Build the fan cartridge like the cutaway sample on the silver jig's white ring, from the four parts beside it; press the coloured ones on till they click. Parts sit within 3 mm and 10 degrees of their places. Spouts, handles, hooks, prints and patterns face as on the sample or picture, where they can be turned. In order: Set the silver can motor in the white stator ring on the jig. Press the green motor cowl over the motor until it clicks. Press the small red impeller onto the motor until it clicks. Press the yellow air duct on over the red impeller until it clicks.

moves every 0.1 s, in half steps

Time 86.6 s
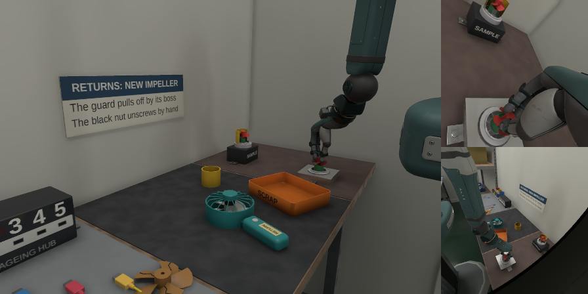C514 R573559461498600500477500597011t515534625i521559625m504560626e588420419

R500498500t500495500i500505500m500505500
R500484500t500483499i500518499m500515499
R495468497500498500500t500476499i500524500m500521500
R468460492500490500500t500481500m500518500
R436464488500482500500m500511500
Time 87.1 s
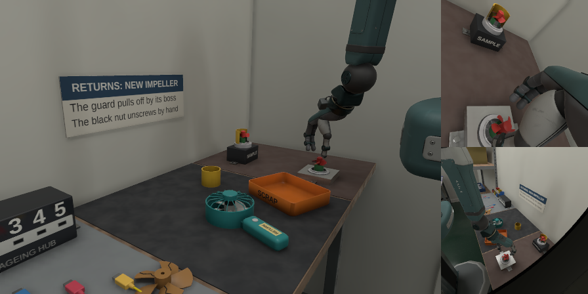C514 R569553460499600500472499596057t515511624i522583625m504582625e588416414

R411478485500476500500
R398492479500472500500
R392498479500472500500
R389500477500472500500
R389500475500472500500
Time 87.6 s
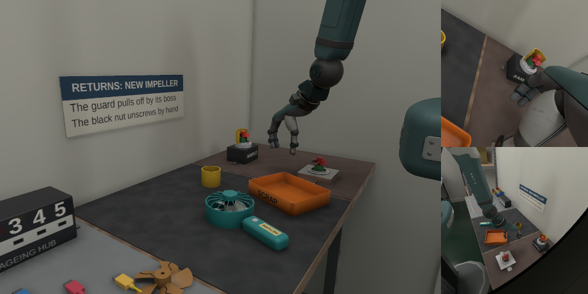C514 R542551455499600500449500586061t515508625i522584625m504585625e577415408

R391500475500474500500
R391502477500474500500
R389502475500476500500
R389500475500478500500
R391500475500478500500
